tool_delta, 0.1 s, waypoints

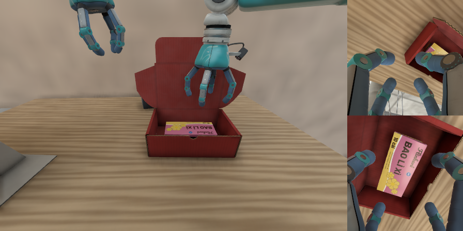R 93 120 345, -3 100 3, -42 1 -91, 92, tips 0 -55 124, 50 0 123, 0 50 123, -50 0 123. L -164 5 359, 10 99 4, 17 -5 98, 40, tips 0 27 123, 26 0 123, 0 -26 123, -26 0 123. Base. Head 0 28. Camera 1066, 0 47 88, 100 0 0

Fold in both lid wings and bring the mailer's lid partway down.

R535482468499497473478t500510500i485500500m500485500r515500500 L492520514500498518501t500500500i500500500m500500500r500500500 B499500500 E498500
